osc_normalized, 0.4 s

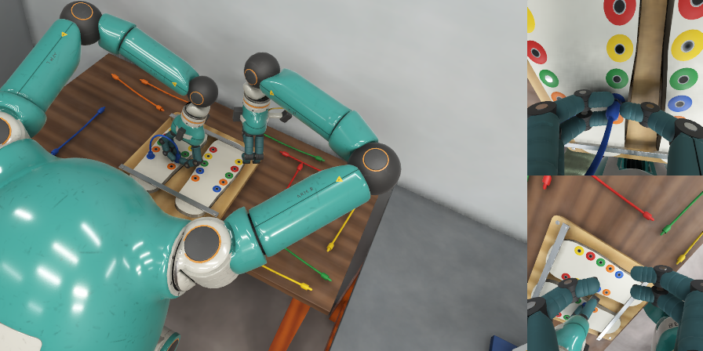R 431 -149 942, -2 -1 -100, -82 -57 2, 32, tips 0 -25 130, 12 24 131, -12 24 131. L 412 32 810, -18 16 -97, -13 -98 -14, 6, tips 0 13 129, 12 -10 130, -12 -10 130. Base. Camera -280 -398 1752, 62 17 -76, 43 -89 15

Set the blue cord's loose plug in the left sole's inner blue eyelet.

[0.000, 0.000, 0.000, 0.000, 0.000, 0.000, 0.50, 0.000, 0.000, 0.000, 0.000, 0.000, 0.000, 0.000, 0.000, 0.000, 0.000, 0.000, 0.000, 0.000, 0.000, 0.000, 0.81, 0.000, 0.007, 0.008, 0.000, -0.004, 0.005, 0.000, 0.007, 0.001, 0.000, 0.000, 0.000]
